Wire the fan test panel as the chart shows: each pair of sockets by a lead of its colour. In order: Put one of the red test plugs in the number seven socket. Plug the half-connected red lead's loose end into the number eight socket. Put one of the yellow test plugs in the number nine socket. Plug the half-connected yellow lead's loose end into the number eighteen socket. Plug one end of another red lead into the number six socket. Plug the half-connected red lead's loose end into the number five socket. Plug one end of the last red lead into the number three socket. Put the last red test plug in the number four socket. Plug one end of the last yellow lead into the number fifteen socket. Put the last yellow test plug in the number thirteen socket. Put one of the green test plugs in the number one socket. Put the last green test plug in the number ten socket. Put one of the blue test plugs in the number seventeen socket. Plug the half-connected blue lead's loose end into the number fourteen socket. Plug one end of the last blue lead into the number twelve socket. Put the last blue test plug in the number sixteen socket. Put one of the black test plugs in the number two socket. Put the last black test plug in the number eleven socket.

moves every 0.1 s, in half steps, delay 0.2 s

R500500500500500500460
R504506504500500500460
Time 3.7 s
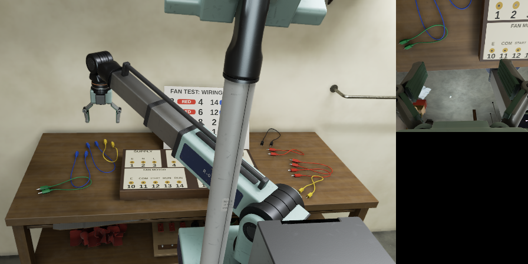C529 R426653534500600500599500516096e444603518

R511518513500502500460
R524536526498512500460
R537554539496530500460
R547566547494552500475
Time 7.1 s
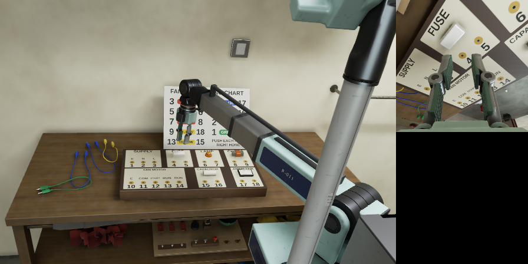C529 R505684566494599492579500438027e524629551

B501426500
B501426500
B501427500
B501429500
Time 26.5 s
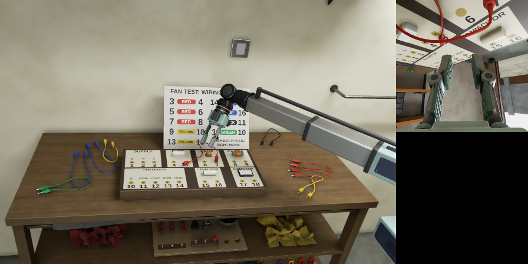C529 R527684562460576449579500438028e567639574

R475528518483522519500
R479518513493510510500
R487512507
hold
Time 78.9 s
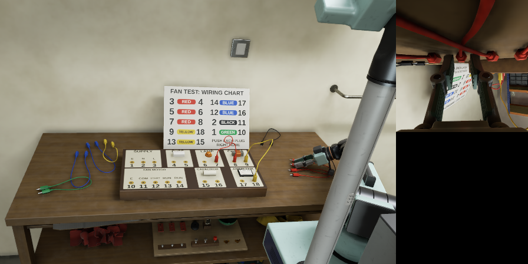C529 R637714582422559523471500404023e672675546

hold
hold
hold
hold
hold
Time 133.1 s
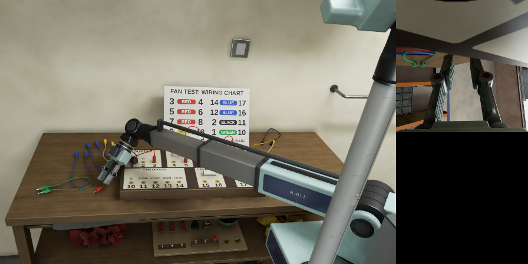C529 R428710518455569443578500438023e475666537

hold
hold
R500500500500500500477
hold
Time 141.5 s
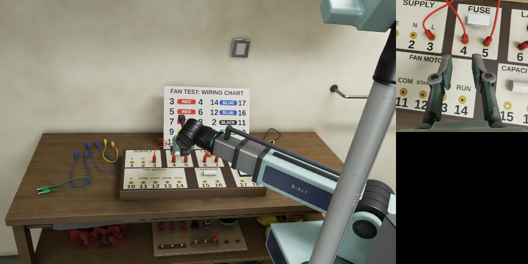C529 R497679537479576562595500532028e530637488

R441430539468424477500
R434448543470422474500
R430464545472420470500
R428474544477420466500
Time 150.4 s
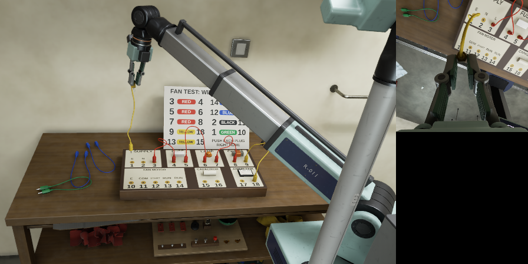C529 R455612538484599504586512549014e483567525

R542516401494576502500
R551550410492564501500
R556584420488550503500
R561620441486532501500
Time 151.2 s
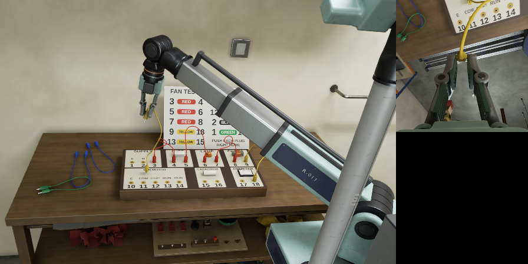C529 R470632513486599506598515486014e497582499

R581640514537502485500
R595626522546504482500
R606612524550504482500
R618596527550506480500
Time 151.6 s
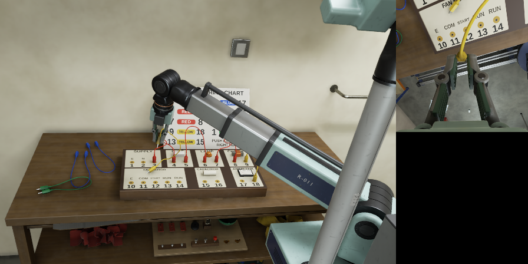C529 R482657514493598519599510486014e506605493

R626584528550506480500
R632578528544506481500
R632580526537506485500
R625584522525504490500
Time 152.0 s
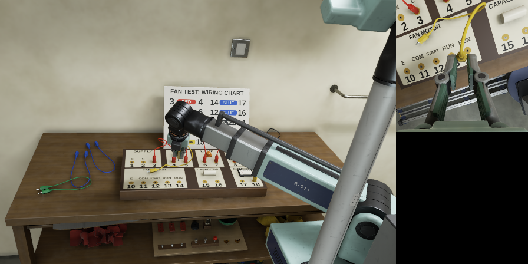C529 R499672518503590543599504485014e519624483

R609586515514502495500
R580574506
R552556500
R526534498
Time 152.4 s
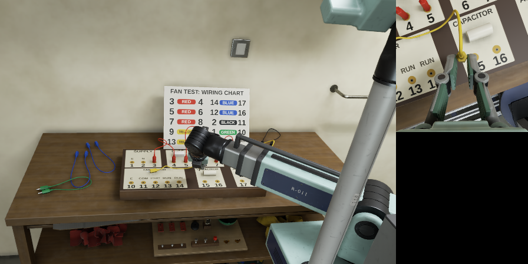C529 R521687522510581558599500483014e536640477

R512516499
hold
hold
hold
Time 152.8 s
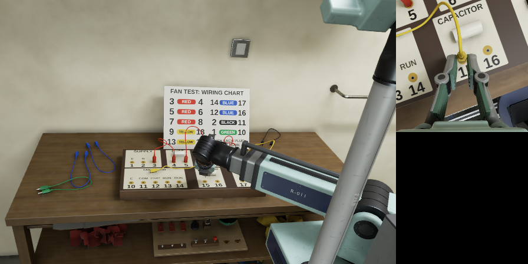C529 R526693522510581558599500483014e542646477

R498510500
R498518498
R498526498
R500526498
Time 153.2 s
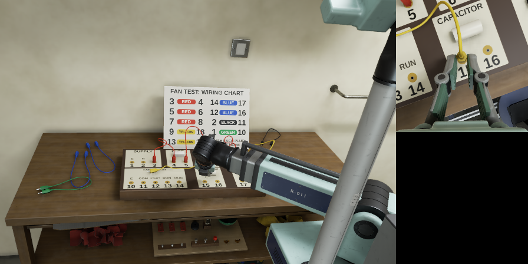C529 R526694522510581558599500483014e542647477

R500522500
R500518500
R500514502
R500512502
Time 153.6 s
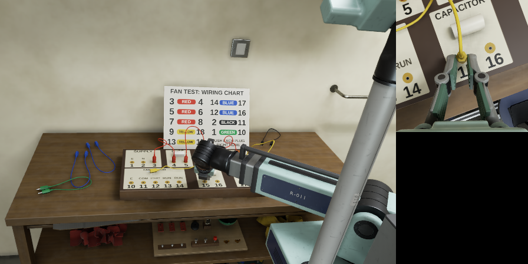C529 R526698522510581558599500483014e542650476

hold
R500506500
hold
R500504500498500500500
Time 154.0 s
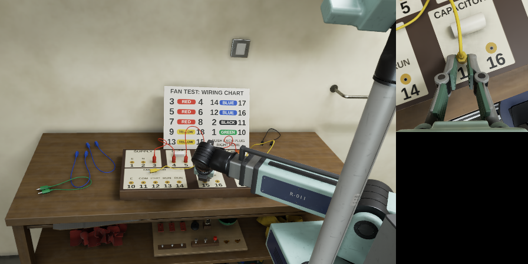C529 R526699522510581558599500483014e542651477

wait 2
R500514502
R500522502496500500500
R500530504
R500530504494500502500
hold
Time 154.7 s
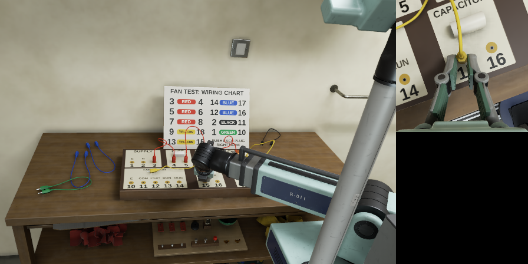C529 R526700522510581558599500483014e542652477

hold
hold
R500512502496500500500
R500506502
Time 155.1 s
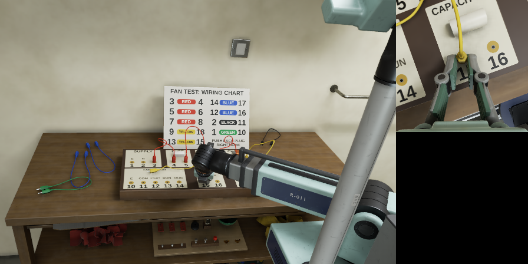C529 R526702522509581557599500483014e542653477

R500502502498500500500
R500498502
hold
hold
hold
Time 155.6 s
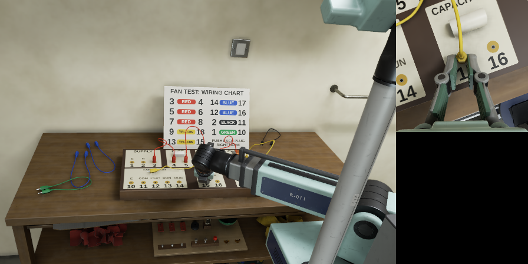C529 R526702522509582557599500483014e542653477

R498498500500500498514
hold
hold
R500500500
hold
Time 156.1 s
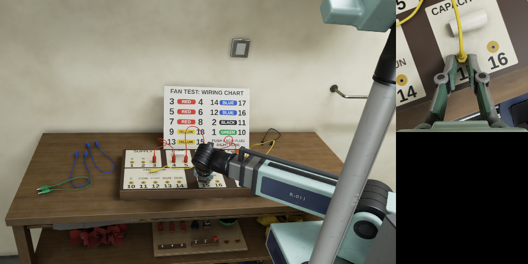C529 R526702522510582557599500483016e542653477

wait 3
R499488492
R498472480
R493444461
R488418447500502502500
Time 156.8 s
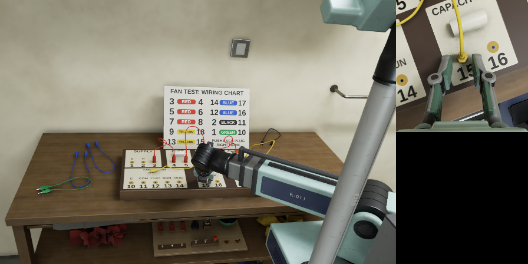C529 R526701522510582557599500483028e542653477

R474394446492506503500
R461384457482512505500
R449396488465524509500
R445418516449534514500
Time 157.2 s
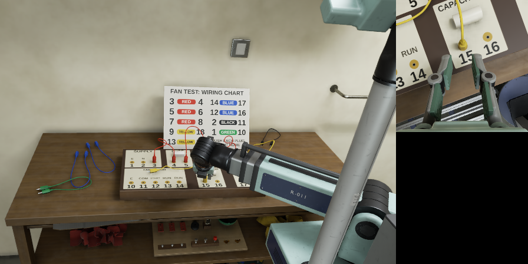C529 R524689515510582556598500482028e541643472

R445440540438542519500
R448456552434544525500
R451466558436544529500
R455474561437544533500
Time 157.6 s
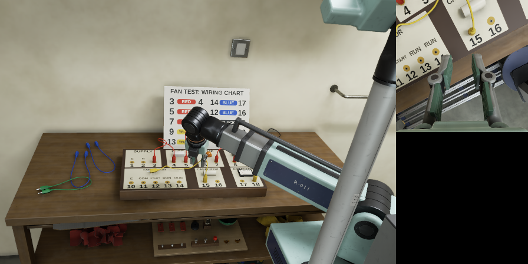C529 R516675515511594533594501467028e531625484

R457480563441546537500
R459484563443546542500
R459488563446546548500
R459492563448546550500
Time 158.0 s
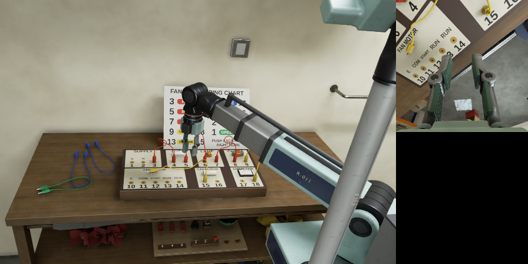C529 R508670524497600496582500443028e529618511

R459498563452546554500
R459506563456544555500
R459526563464540551500
R459546559472534544500
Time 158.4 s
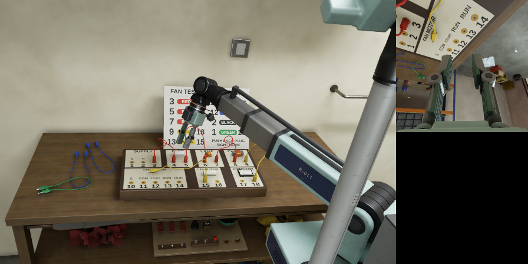C529 R502668533471592474567500426028e537621532

R466552547482522531500
R475548532
R487530517
R494516506500502502500
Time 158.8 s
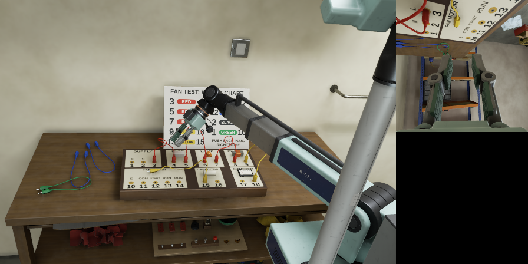C529 R495674544439572466548500412028e544635543

hold
hold
hold
hold
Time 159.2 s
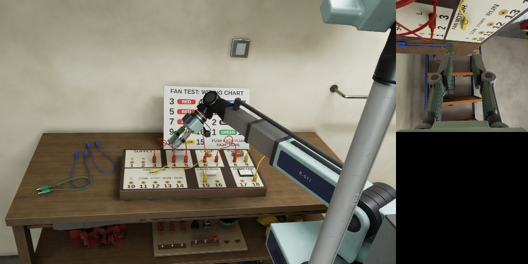C529 R493678546436569466546500411028e544640545

R494508496500500500495
R489520491500502502500
R477540482498506506500
R466558473495510510500
R455576464493516515500
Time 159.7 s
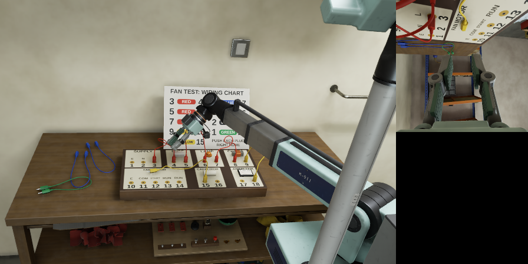C529 R492680545436569467546500411024e543641545

R447588462492518519500
R445588462493516515500
R447580466495512512500
R456560476
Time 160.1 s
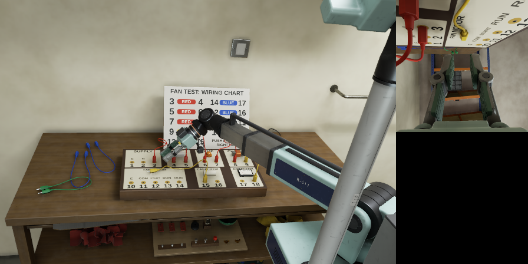C529 R484692540427562470538500408023e542653539

R467540485
R481520492
hold
hold
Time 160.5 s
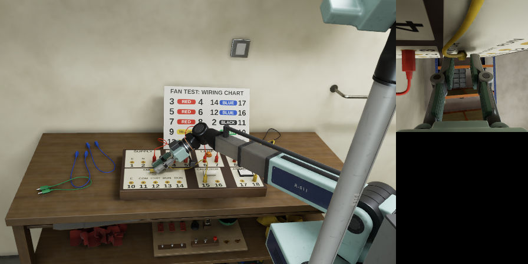C529 R478701536424559472535500406023e537665534

hold
R500500500500500500477
hold
hold
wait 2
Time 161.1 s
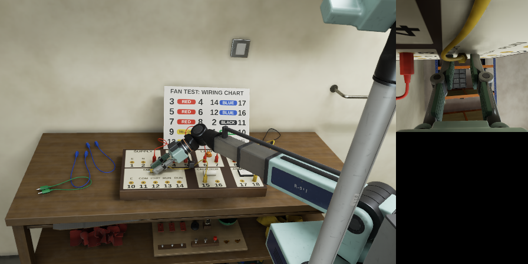C529 R477702536424559472535500406023e536666533

hold
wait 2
R506488498
R512474497502498496500
R518450495507494483500
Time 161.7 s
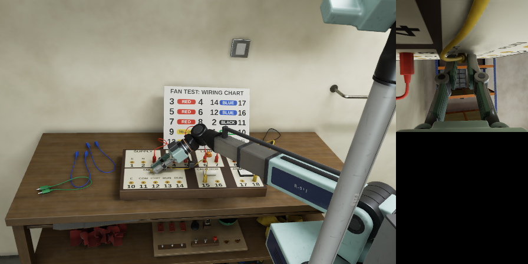C529 R477702536424559472535500406014e536666533

R523436492513490465500
R521434490521486443500
R517438485526484430500
R511446483530482420500
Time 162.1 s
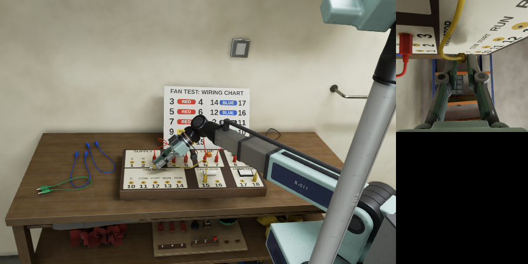C529 R480695535432568472538500408014e536657533

R510452479535482418500
R508458473537482417500
R507464464539484417500
R503472456541484417500
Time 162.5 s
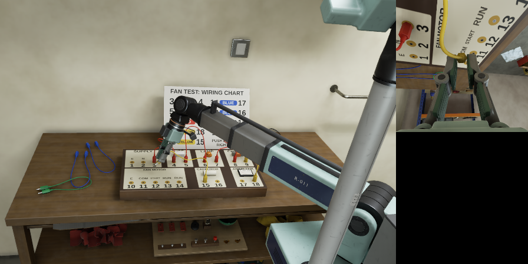C529 R482686532470594481547497412014e520636527

R502482450542484419500
R502492444544484419500
R506506444544486423500
R514534455539488435500
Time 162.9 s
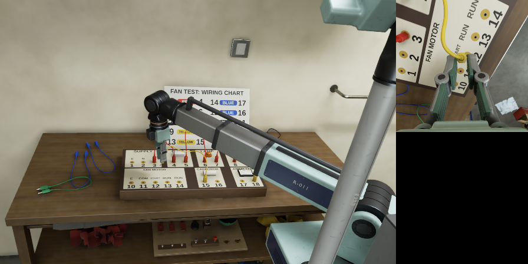C529 R483682525516599503553494415014e497628513

R520558470532490448500
R521564488521494468500
R516554497
R510534503
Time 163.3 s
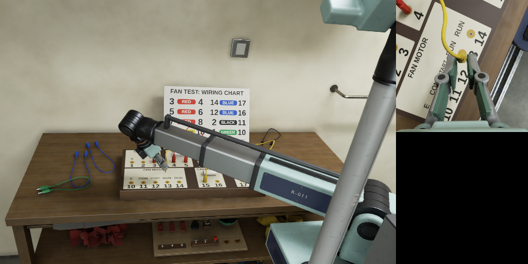C529 R484686518546585524556493417014e481638495

hold
hold
hold
hold
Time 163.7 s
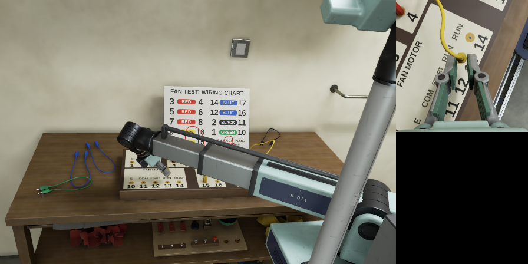C529 R487693518552581528556493418014e480647492

R500508500506494504500
R500516498511488509500
R500524498511488509500
R500524498
R500522500
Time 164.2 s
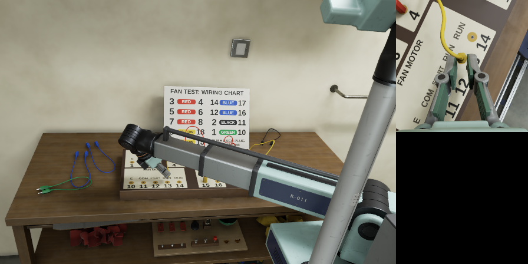C529 R487695518549581533559497419014e481648491

R500520500
R502516500
R500512500
R500508500
